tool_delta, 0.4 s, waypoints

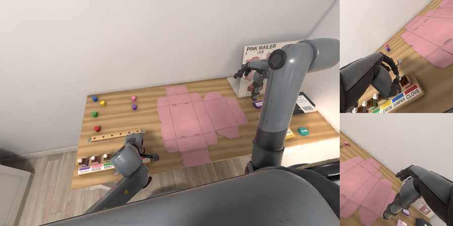R 291 391 387, 0 100 0, -21 0 98, 96, tips 17 -13 122, 29 106 123, 6 107 125, -18 107 121. L -136 626 226, -1 100 0, 18 0 -98, 2, tips 17 -31 108, 25 -55 109, 6 -45 64, -13 -42 57. Base. Camera 712, 0 83 55, 100 0 0

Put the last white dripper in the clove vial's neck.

R500500500 L500501509500500500498t501493498i500505497m500500500r500500500 B500500500
